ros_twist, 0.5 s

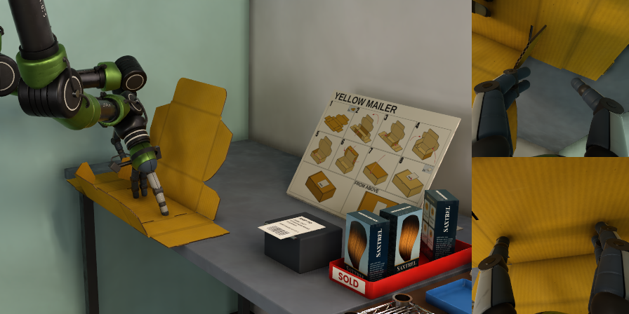R 454 -4 817, 18 0 -98, 6 100 2, 126, tips 0 -76 145, 12 76 146, -12 74 147. L 516 226 870, 14 -18 -97, -24 95 -21, 64, tips 0 42 146, 12 -39 147, -12 -40 147. Base. Camera -318 -1533 1398, 54 80 -27, 83 -56 0

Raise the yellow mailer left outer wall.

right_twist: {linear: {x: 0.000, y: 0.000, z: 0.000}, angular: {x: 0.00, y: 0.00, z: 0.00}}
right_gripper: {position: 0.119}
right_thumb: {thumb_x: 0.000, thumb_y: 0.000, thumb_z: 0.000}
right_index: {index_x: 0.000, index_y: -0.002, index_z: 0.000}
right_middle: {middle_x: 0.000, middle_y: 0.000, middle_z: 0.000}
left_twist: {linear: {x: -0.003, y: -0.011, z: -0.001}, angular: {x: 0.00, y: 0.00, z: 0.00}}
left_gripper: {position: 0.067}
left_thumb: {thumb_x: 0.000, thumb_y: 0.000, thumb_z: 0.000}
left_index: {index_x: 0.000, index_y: -0.005, index_z: 0.000}
left_middle: {middle_x: 0.000, middle_y: 0.000, middle_z: 0.000}
cmd_vel: {linear: {x: 0.000, y: 0.000}, angular: {z: 0.000}}
